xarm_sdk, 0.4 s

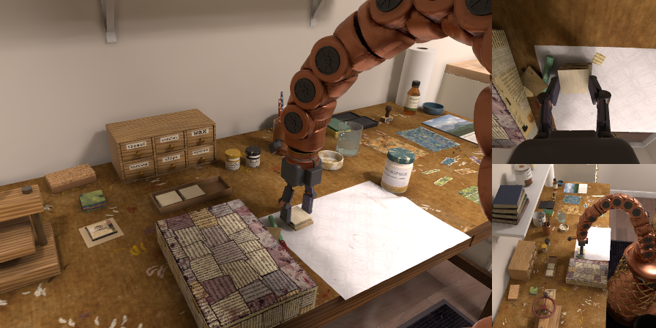R 384 -333 784, 0 0 -100, -65 -76 0, 50. Camera 323 357 1273, 22 -85 -48, -97 -26 2
arm.set_servo_cartesian([384.2, -332.7, 784.4, -179.9, 0.0, -40.8])
arm.set_gripper_position(442)

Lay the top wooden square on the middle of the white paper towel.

arm.set_servo_cartesian([383.8, -332.7, 803.3, -179.9, -0.2, -40.8])
arm.set_gripper_position(390)
